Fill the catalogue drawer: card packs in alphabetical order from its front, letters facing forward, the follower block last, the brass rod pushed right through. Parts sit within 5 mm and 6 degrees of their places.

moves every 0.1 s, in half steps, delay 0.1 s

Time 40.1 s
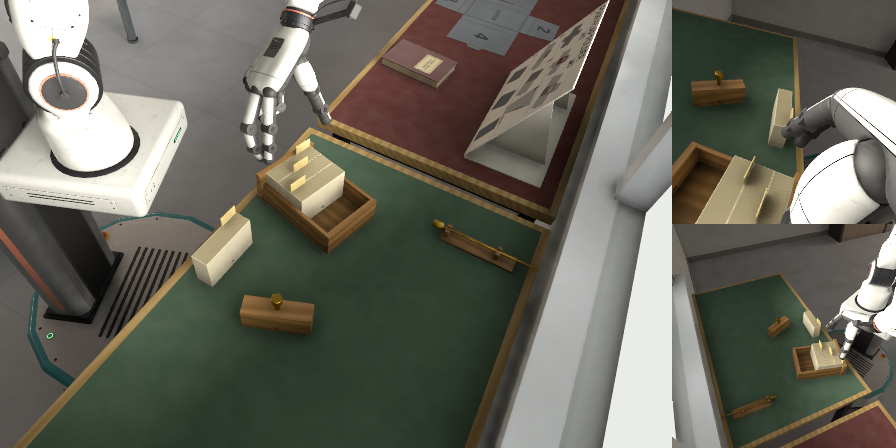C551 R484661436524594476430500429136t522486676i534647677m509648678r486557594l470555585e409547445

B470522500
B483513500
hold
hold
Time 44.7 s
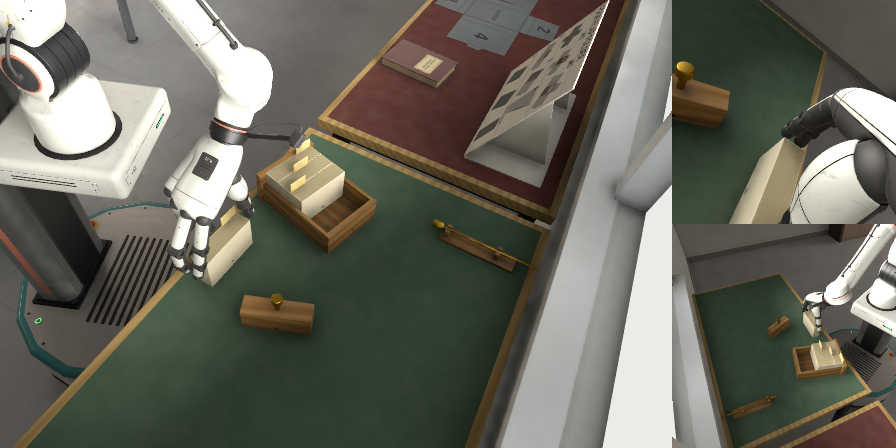C551 R454683387500600500448500414136t522487676i534645678m509647678r486557594l470555585e396547440

Rt499511500i500490500m500489500
Rt500498500i500504500m500489500
Rt500509502i499496501m500497500r500500499l501501498
Rt501520503i499491501m499495500r500500496l501501496
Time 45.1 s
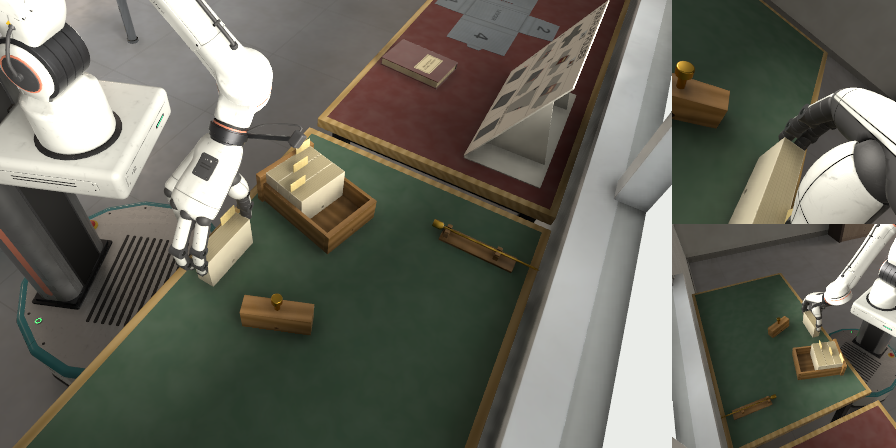C551 R454683387500600500448500414122t521493676i534637678m509636678r486557594l470555585e396547440

Rt501532503i499485502m499492500
R500484500t501528502i499488501m500489500r500500496l501501496
R500462500i499487502m500488500r500500496l501501496
R505438504500502500500i499486501r500500496
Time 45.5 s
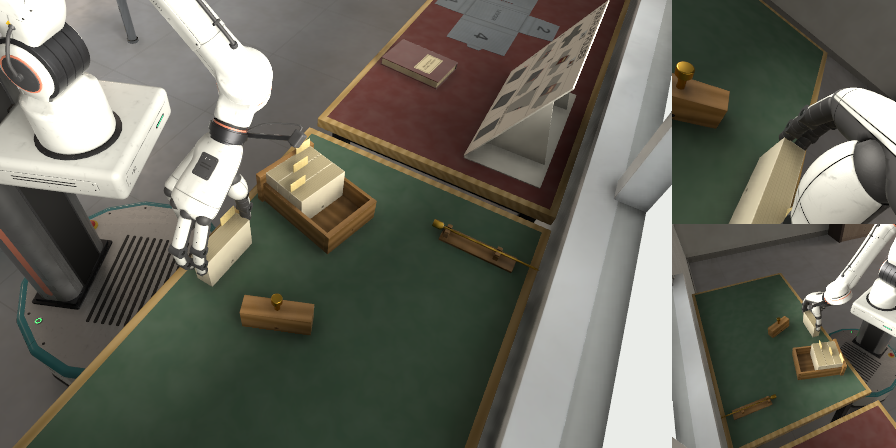C551 R454682387500600500448500415118t522497677i534637678m509637678r486557590l470556581e395547440

R516420509r500501496l500501497
R532416517503504500500t500525501r500501496l500501497
R549424528504506498500
R568440537504508498500r499501496l500501497
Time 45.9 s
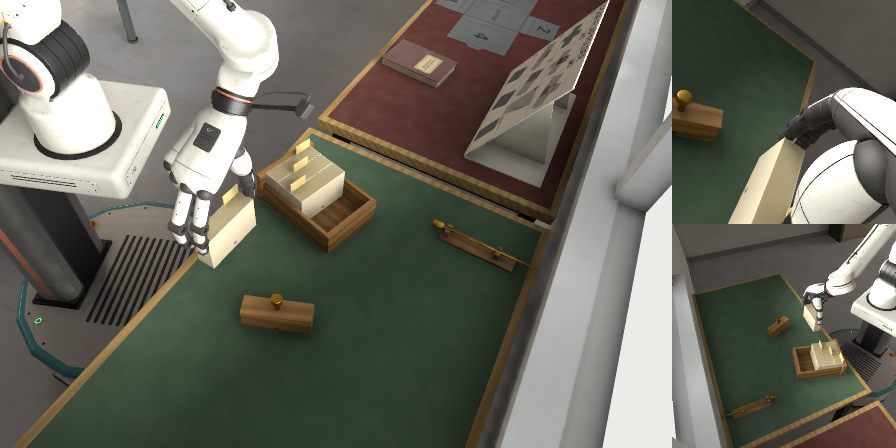C551 R458667389501600501447501416118t522497677i533637678m509637678r486558585l470558576e388545443

R580454543504510498500
R589466548505512496500
R594472552505512496500r500502498l500501498
R594476552505512496500
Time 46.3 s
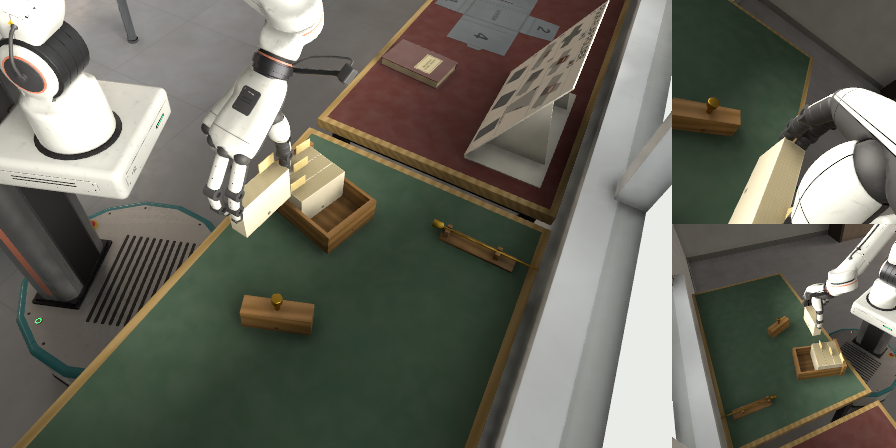C551 R475656398503600503440504420118t521497677i533636678m509637678r486558581l469559574e397547443

R591478549506512495500
R585488547506510495500r499502499
R580506543506508495500
R562528535505506496500
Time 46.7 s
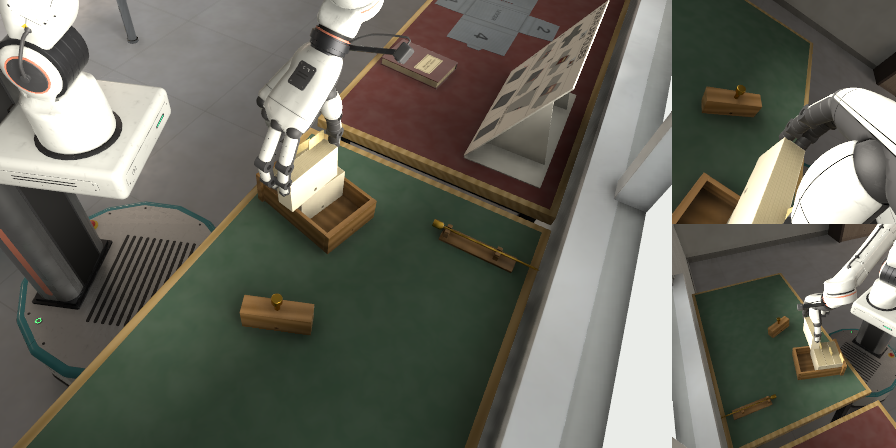C551 R495652409505600505433507426118t521497677i533636678m509637678r486560579l469560572e413553443

R539546522504504495500
R520552510
R506550502502502497500
R500536500
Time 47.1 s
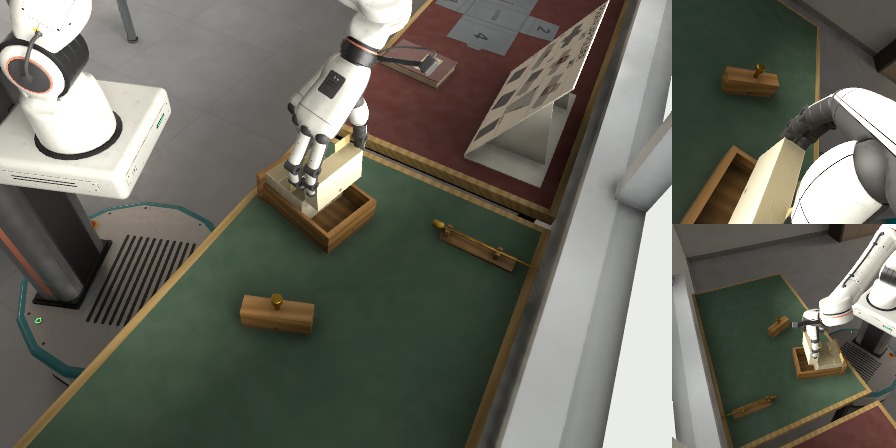C551 R505661414506600507431510429118t521497677i533636678m509637678r485561579l469560572e423559444

R498516499
hold
hold
hold
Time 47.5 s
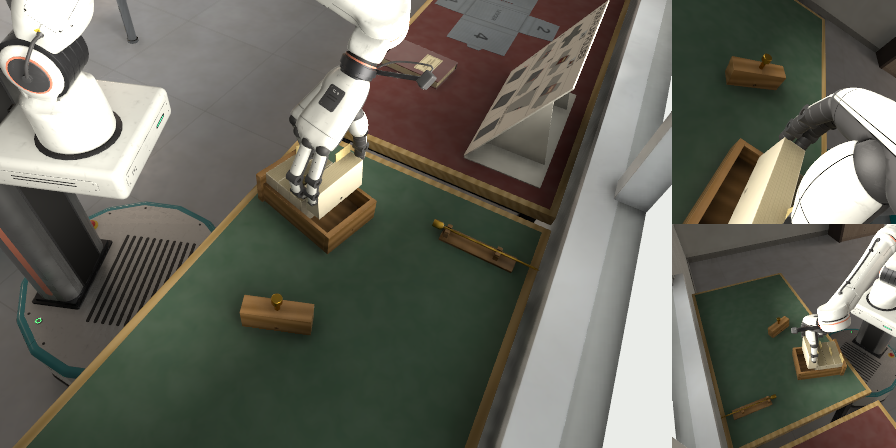C551 R506666415507599508430511429118t521498677i533636678m509637678r485561579l469560572e425560444

hold
R497496500
R496494499
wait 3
R497510500502498501500
